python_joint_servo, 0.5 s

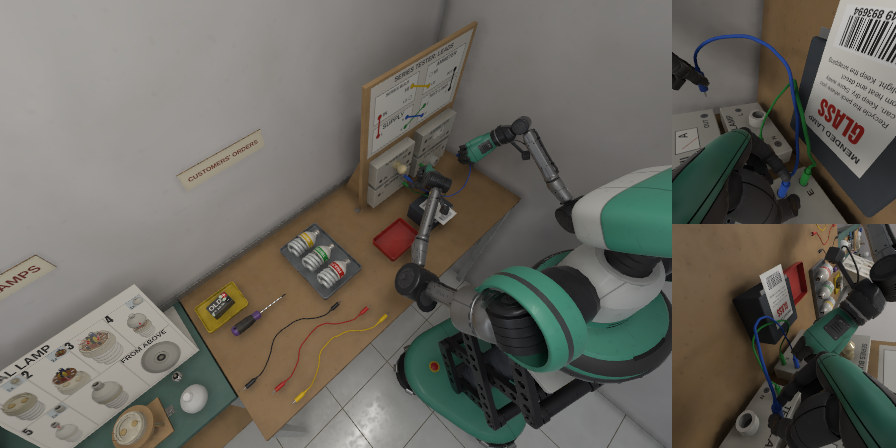R joints 38 18 -9 91 53 -88 -103, 597 -172 168, 66 0 -75, -23 95 -20, 2, tips 16 34 124, 17 56 126, 6 45 63, -10 43 56, -22 42 51. L joints 47 14 -49 85 22 -61 -46, 616 14 100, 63 33 -70, -25 94 22, 7, tips 15 -29 124, 16 -60 124, 7 -43 74, -10 -40 66, -21 -39 60. Torso joints 291. Base. Camera 8 592 1053, 51 -21 -84, -44 -90 -4
right.servo_j([0.671, 0.308, -0.150, 1.585, 0.922, -1.544, -1.792])
right.gripper.move(0.002)
right.move_thumb(0.016, 0.034, 0.124)
right.move_index(0.017, 0.056, 0.126)
right.move_middle(0.006, 0.045, 0.063)
right.move_ring(-0.010, 0.043, 0.056)
right.move_little(-0.022, 0.042, 0.051)
left.servo_j([0.817, 0.246, -0.851, 1.483, 0.386, -1.070, -0.804])
left.gripper.move(0.007)
left.move_thumb(0.015, -0.029, 0.124)
left.move_index(0.016, -0.060, 0.124)
left.move_middle(0.007, -0.043, 0.074)
left.move_ring(-0.010, -0.040, 0.066)
left.move_little(-0.021, -0.039, 0.060)
torso.move(0.291)
base.move(0.000, 0.000, 0.000)

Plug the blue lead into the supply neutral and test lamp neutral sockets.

right.gripper.move(0.000)
right.move_thumb(0.018, 0.047, 0.120)
right.move_index(0.019, 0.042, 0.120)
right.move_little(-0.021, 0.041, 0.052)
left.servo_j([0.802, 0.257, -0.853, 1.487, 0.385, -1.058, -0.805])
left.move_index(0.015, -0.060, 0.125)
left.move_little(-0.021, -0.039, 0.059)
